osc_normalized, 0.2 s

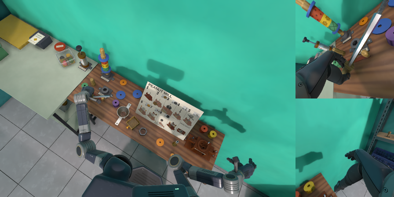R 472 -338 263, 58 10 -81, 42 -88 19, 96, tips 15 -12 123, 21 106 124, 4 106 125, -13 107 122, -28 104 102. L 393 696 75, -8 18 -98, -94 -34 1, 23, tips 15 -28 124, 23 -67 125, 7 -66 125, -11 -43 56, -22 -42 51. Base. Camera 78 141 1245, 41 14 -90, 50 -86 9

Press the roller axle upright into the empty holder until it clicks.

[0.000, 0.000, 0.000, 0.000, 0.000, 0.000, -1.00, 0.000, 0.000, 0.000, 0.000, 0.000, 0.000, 0.000, 0.000, 0.000, 0.000, 0.000, 0.000, 0.000, 0.000, 0.000, 0.102, -0.028, 0.076, -0.166, -0.068, 0.146, 0.82, 0.000, 0.000, 0.000, 0.000, 0.000, 0.000, 0.000, 0.000, 0.000, 0.000, 0.000, 0.000, 0.000, 0.000, 0.000, 0.000, 0.000, 0.000]
